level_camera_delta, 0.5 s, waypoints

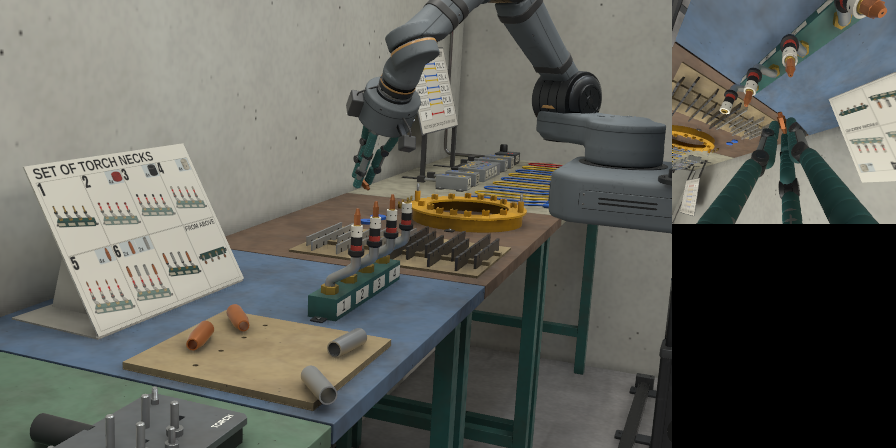R 56 256 1649, -24 83 51, -41 39 -83, 14. Base. Camera 475, 1 21 98, 100 -3 0

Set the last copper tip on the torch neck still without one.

R543485538540510527486 B500500500
